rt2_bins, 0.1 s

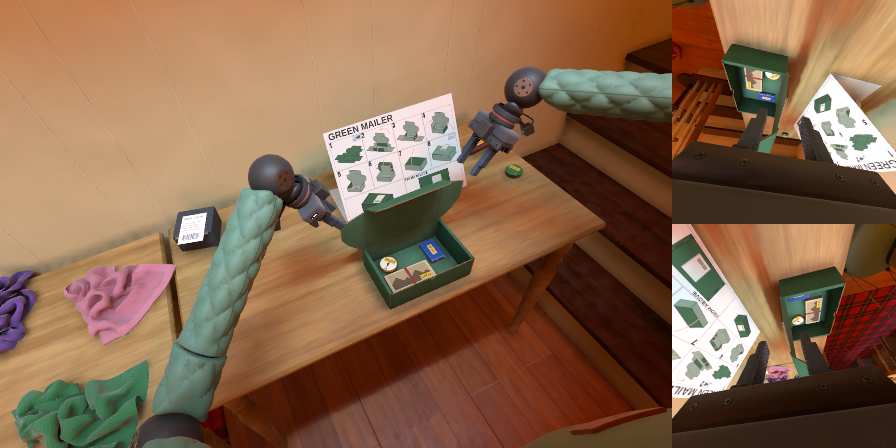R 726 -367 1027, 2 55 -84, -100 2 -2, 44. L 730 3 1028, 2 -54 -84, 100 -2 4, 46. Base. Camera 165 169 1659, 64 -19 -75, -40 -91 -11

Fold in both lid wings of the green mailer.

0 128 130 124 127 127 128 153 128 125 124 128 129 128 149 128 128 128
